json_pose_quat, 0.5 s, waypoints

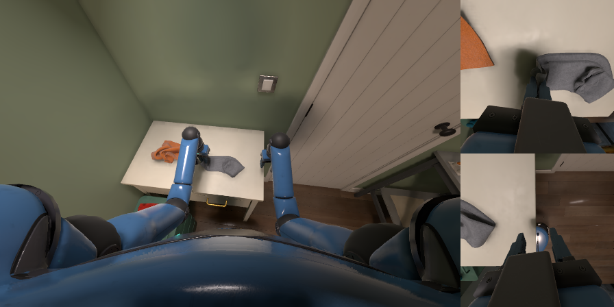R 484 -185 931, 6 0 -100, 8 -100 1, 51. L 521 158 894, -2 -12 -99, -13 -98 12, 7. Base. Head 1 58. Camera 100 2 1648, 53 1 -85, 2 -100 0
{"right": {"position": [0.484, -0.185, 0.931], "rotation": [0.002, 0.999, 0.042, 0.031], "gripper": 0.051}, "left": {"position": [0.521, 0.158, 0.894], "rotation": [0.062, 0.996, -0.065, -0.003], "gripper": 0.007}, "base": [0.000, 0.000, 0.000], "head": [0.024, 1.013]}

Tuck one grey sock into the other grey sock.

{"right": {"position": [0.483, -0.186, 0.931]}, "left": {"position": [0.508, 0.084, 0.941], "rotation": [0.046, 0.987, -0.150, 0.024], "gripper": 0.002}, "base": [0.000, 0.000, -0.001]}
